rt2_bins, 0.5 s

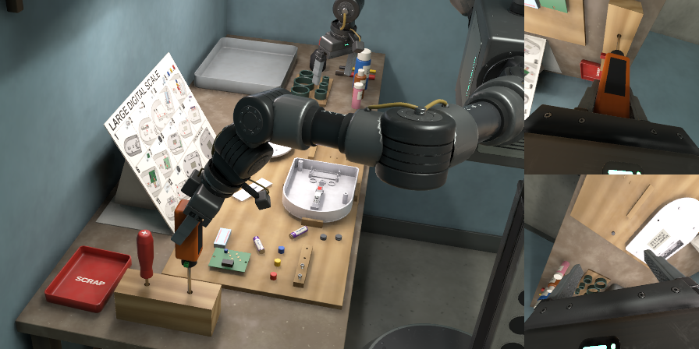R 450 -291 199, 11 -9 -99, 64 77 0, 110. L 616 516 218, 50 1 -87, -1 100 1, 42. Base. Camera 311 1421 936, 16 -83 -53, -98 -21 5

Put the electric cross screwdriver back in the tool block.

0 128 128 128 128 128 128 0 128 128 97 128 128 128 181 128 128 128
